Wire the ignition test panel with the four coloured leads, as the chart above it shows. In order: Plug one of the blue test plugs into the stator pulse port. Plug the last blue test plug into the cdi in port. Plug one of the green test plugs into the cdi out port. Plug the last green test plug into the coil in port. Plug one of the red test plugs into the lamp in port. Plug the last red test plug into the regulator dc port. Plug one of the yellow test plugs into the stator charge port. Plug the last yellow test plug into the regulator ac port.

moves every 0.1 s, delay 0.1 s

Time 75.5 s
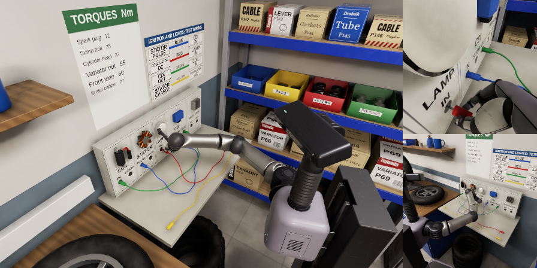C534 R460683486435574517552526582003t512528605i513550605m506537556r492535549e548663472

Rt502506498
Rt503508498i501493499
Rt503509497i501492498m500500499r500500499
R499499500t503512496i502488496
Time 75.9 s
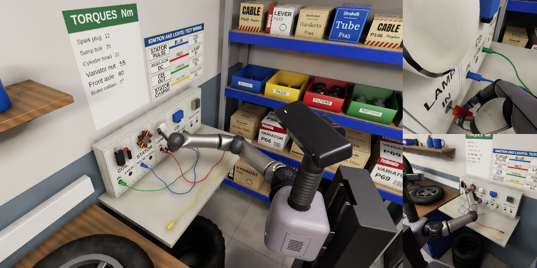C534 R460683486435574517551526582003t513529604i513551606m506537556r492535549e548663472

R498499501t504520492i504480491
R496499501t504526488i505474487m500500499
R494499502m500501498r500501499
R493499503t505527487
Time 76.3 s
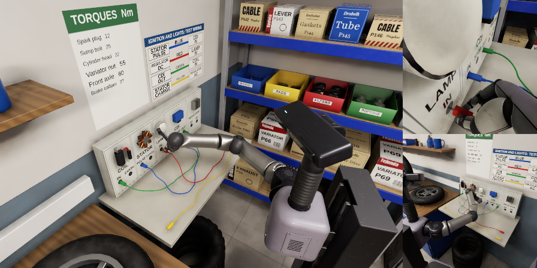C534 R460683487435574517552526582001t513530604i513549605m506537555r492535548e547662472

R493499504i505474487r500501499
R492500504
R492501504
R492501503
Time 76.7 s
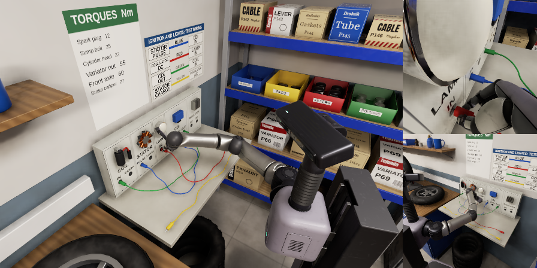C534 R458682487435574517552526582001t511530604i513550605m506538553r492536547e546662471

hold
hold
R499501500
R501501499
R503501498t507525488i506473486m500500499
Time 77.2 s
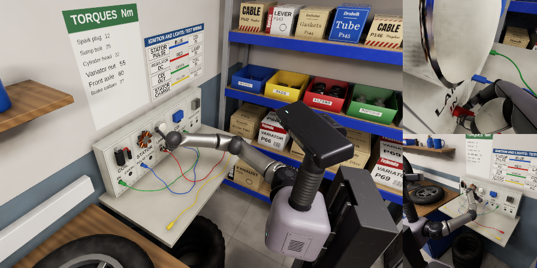C534 R458682488435574517552526582001t511530604i513550605m506538553r492537547e546662470

R503501497
R503501497
Rt504518493i504481492r500500499
Rt502516494i503484493
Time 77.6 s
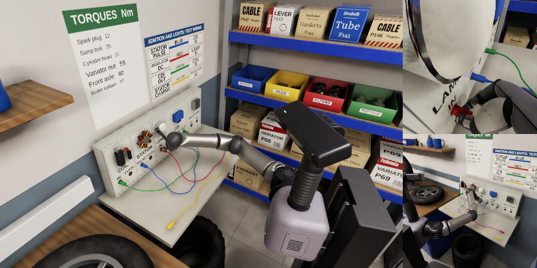C534 R458683487435574517551526582001t514530604i513549605m506538552r492537547e547662471

Rt502519493i504481492
Rt502522491i504478490
Rt502517494i503484494
R501499499t501505499i501495499
Rt500499500i499501500
Rt500498500i499502500
R502498499t500497499i499503499
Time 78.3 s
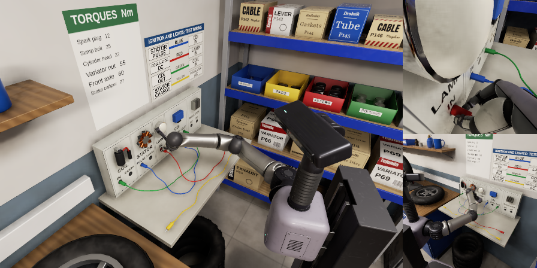C534 R458683487435574517551526582005t515527605i513551606m506538552r492536546e547662471

R504494499t500496499i500504499m500500501r500500501
R508488499t499493500i500506500m500500502r500499504
R516480501501497498500t499495500m500499506r500499504
R525475505503494495500t498497500m500500505r500499504
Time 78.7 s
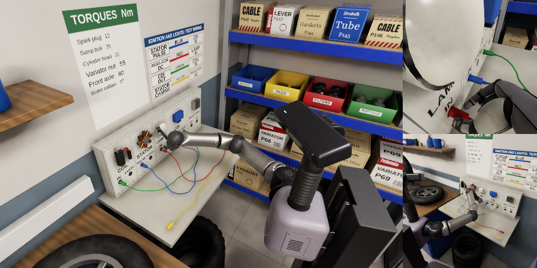C534 R460681487435574517551526582013t514522604i513556605m506538554r492536549e547661472

R535473511505488490500m499500505r500499504e527493516
R542475516507483485500i500501500m500500502r500499504
R547479520508480482500m500500502r500499503
R549482522508478480500m500500502r500499502
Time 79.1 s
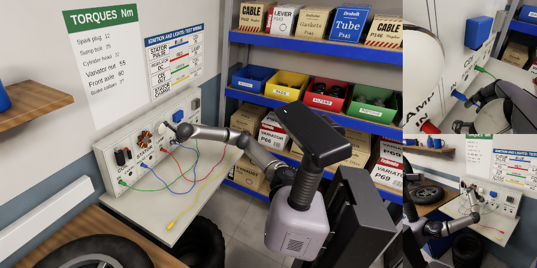C534 R472672491443581513541515590015t513520604i513558605m505537559r492534554e556659477

R550487523508478480500
R549490524509478479500
R548494524509477479500m500500501
R547495525509477479500
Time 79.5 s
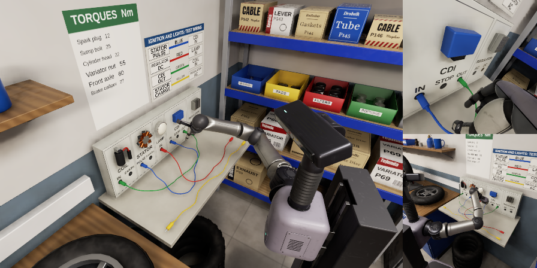C534 R490669500461592509517498598015t513520604i513559605m505537561r492534555e571657482

R547497525509477480500
R547499525509477480500m500499501
R546501524509477479500
R545503524509477479500
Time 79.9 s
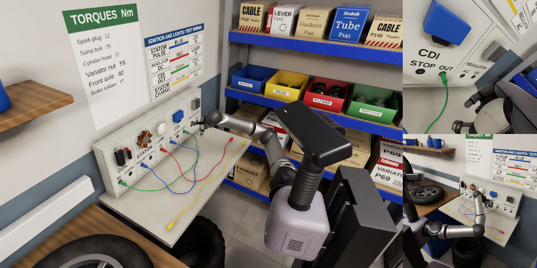C534 R507668509482598511487486598015t513520604i513559605m505537562r492533555e586659484

R545506524509477479500
R544508524509477479500
R544510524509477479500
R542511523509477479500e538509492
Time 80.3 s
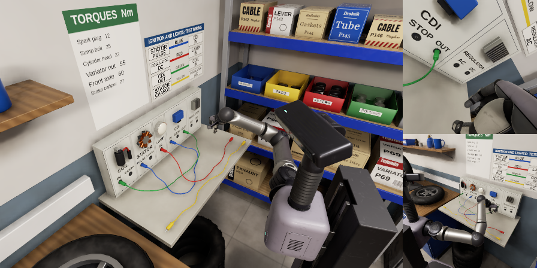C534 R523670518502598520457483589015t513520604i513559605m505536563r492533555e600662484

R541514522509477479500
R540517521509477479500
R538522520509477480500e536506486
R534525518509478480500
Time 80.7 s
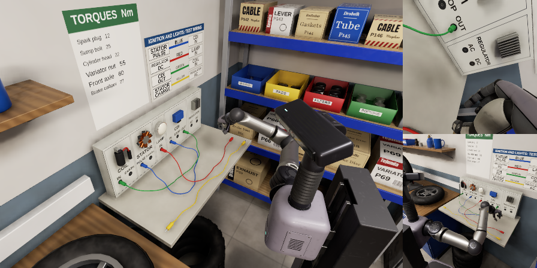C534 R538676526519592533431488571015t513520604i513559605m505536563r492533555e612665480

R526527514508481483500
R518526509506484486500
R510523505504490491500
R505517502
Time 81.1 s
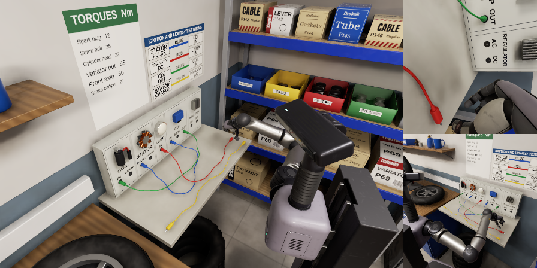C534 R547685532527584547415498553015t513520604i513559605m505536563r492533555e622667476

R502510501
hold
R500500499500500500500
R499499499
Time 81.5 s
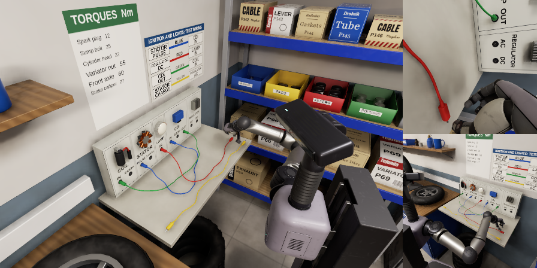C534 R549688532528583548414500551015t513520604i513559605m505536563r492533555e624667475

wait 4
R498499500
hold
hold
hold
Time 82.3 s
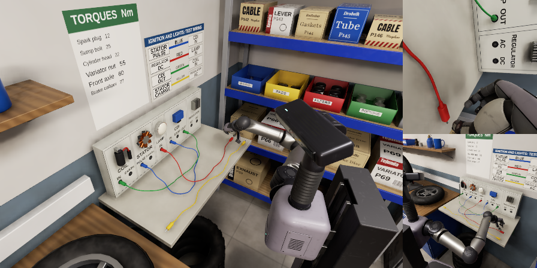C534 R548688533528583548414500551015t513520604i513559605m505536563r492533555e624667475

R500500499
R501504500
R502508501
R502515502
R502519502
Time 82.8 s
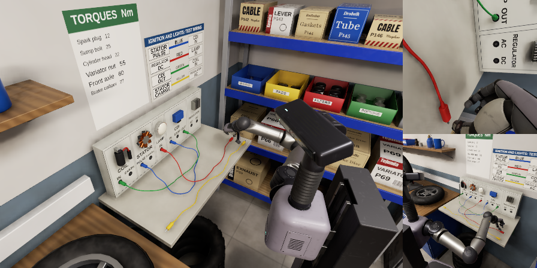C534 R548690533528583548414500551015t513520604i513559605m505536563r492533555e624667475

R501519502
R501517501
R500512500
R500507499t500503500i500496500
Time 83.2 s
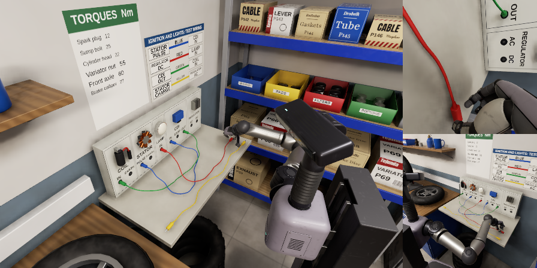C534 R549696534528583548414500551015t513520604i513559605m505536563r492533555e625667474

R500503499t500504500i500495500
R500501500i500495500
R500500501t500503500i500495500
R500499501t500503500i500495500
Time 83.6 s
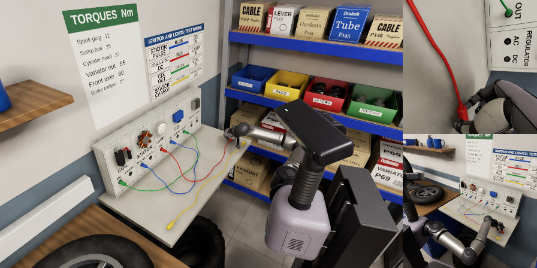C534 R549698534528583548414500551009t513523604i513554606m505536562r492533555e626668474

Rt500503500i501494500
Rt500503500i501494500
Rt499500500i500497499
Rt500504499i501495498m500500499
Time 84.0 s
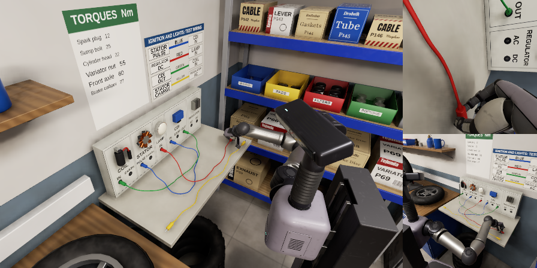C534 R549698534528583548414500551005t513526604i513549606m505536562r492533555e626668474

Rt501509497i501491496m500500498r500500498
R500499499t501506499i501496499m500500497
R500493499t501505499m500500497r500500497
R499486500m500500497
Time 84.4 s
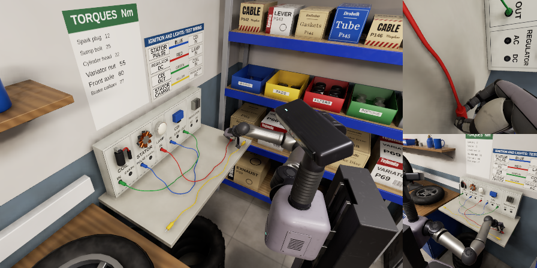C534 R549698534528583548414500551004t513526604i513548605m505536561r492534554e626668474

R494476501501495496500m500500497r500500498
R489468502502490490500
R484467504504483485500
R480471506505479481500i500495498r500501499
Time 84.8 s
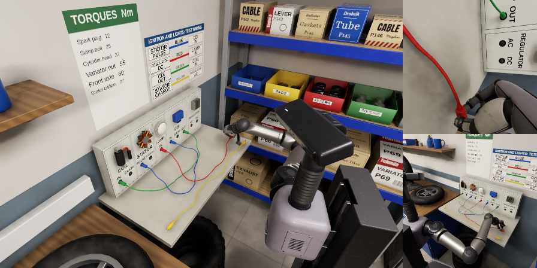C534 R548691535529581550412503547004t513526604i514549606m505536557r492534551e624667475

R478478507505476479500i500494498m500501499
R477482507506476478500t501507498i501493497r500501499
R477486507506476478500t501508498i501492498m500501498r500501498
R477488508506476479500t501509497i502491497m500500498
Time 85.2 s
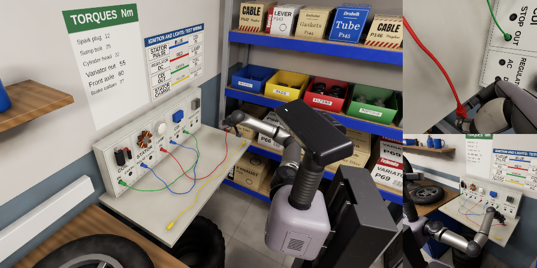C534 R541682538532571563405523523004t513526604i513548605m506537556r492535550e615664480

R477491508506475479500t501510497i502490497m500500498r500501498
R476493508506475478500i502490496m500500498
R476495509506475478500t501510497r500501498
R476497509506476478500
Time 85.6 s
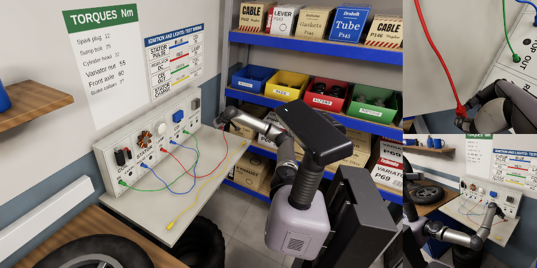C534 R533679542528558577411546498004t513527604i514548606m506538554r492536548e605663483

R476498510505476478500
R475500510505475478500t501508498i501492497
R475501511506475479500t501507498i500493497e469500503
R474502511506475479500t501506498i500494498
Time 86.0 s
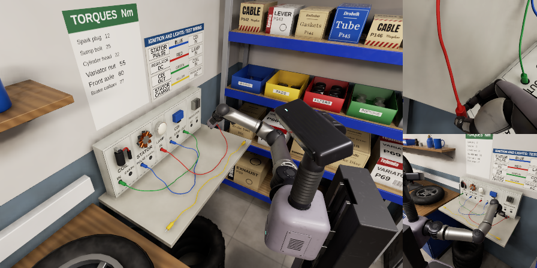C534 R524678546518547587430568478004t513527604i514548605m506538553r492536547e594661484

R474504512506476479500t500505499i500495499r500499501
R473506512505477479500t500504499i500496499m500500501r500499502
R475508512505479481500m500500502
R478509511504482484500i501495498r500500502
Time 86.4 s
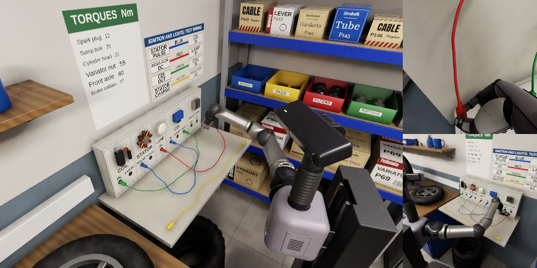C534 R515679551502538592458584466004t513526604i513549606m506538553r492536548e583661484

R482508509503488490500m500500502
R487507506502494495500
R492505503
R496502501
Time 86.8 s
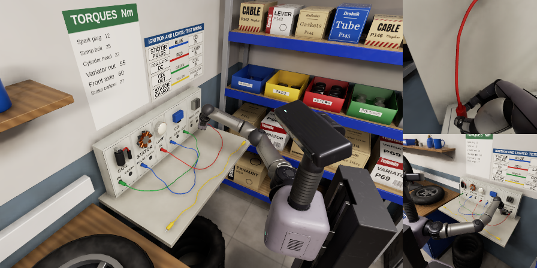C534 R507682554492535593477590464004t513526604i513549605m506537555r492536549e574660483

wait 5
R501498499
hold
hold
R501499498
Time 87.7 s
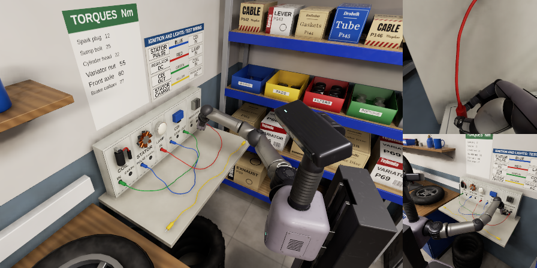C534 R506683555492535593478591464004t513526604i513549605m506537556r492536549e572660483

hold
hold
hold
R499499500499501499500
R497500502498502498500
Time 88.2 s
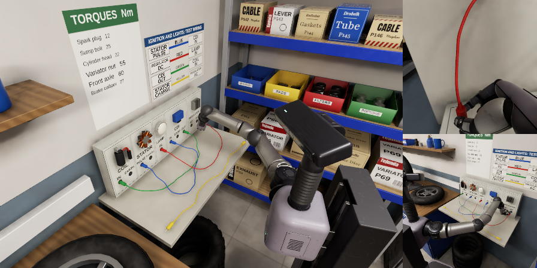C534 R507683555492535593478591464004t513526604i513549605m506537556r492536549e573660483

R495500502
R494500502499501498500
R494499502
R495498503
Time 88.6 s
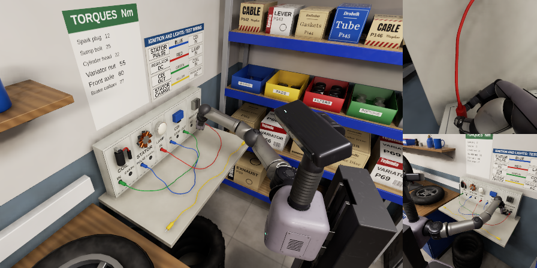C534 R505684556495537593479590463004t513526604i513549605m506537556r492536549e568659482

R496498502501500500500
hold
hold
hold
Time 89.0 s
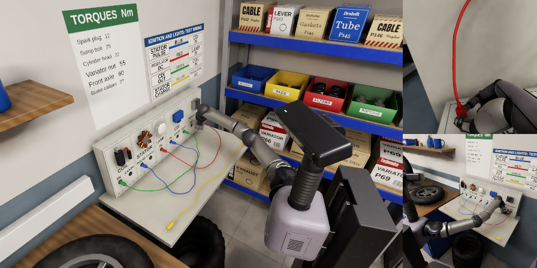C534 R504683557495536593479591463004t514526604i514549605m506537556r492536549e565659481

R498500500t500507498i501492498
R496500501t500514495i502486495
R494499502t501521491i504479490m500500499r500500499
R493499503t502524489i505476487m500500498
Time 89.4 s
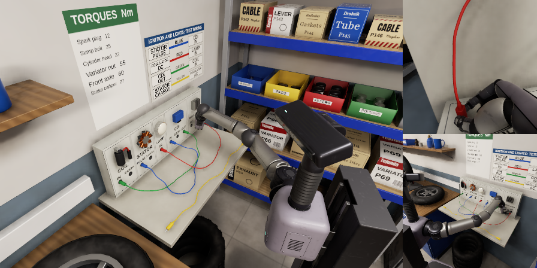C534 R503683557495536593479591463003t514527604i513548605m506537556r492536549e564659480

R492499504t502525489i505474486r500500498
R492499504i505475487m500500498
R492499503t501524489
R493499503r500501499
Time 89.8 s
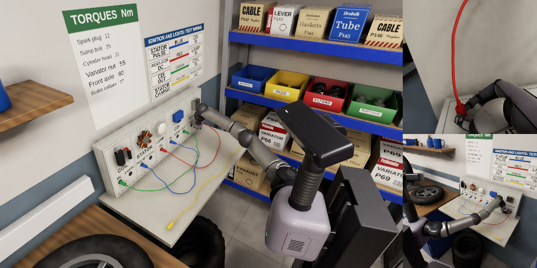C534 R502683558495537593479591463002t515528603i514548605m506538553r492536547e560658478

hold
hold
R498500500
R501500498
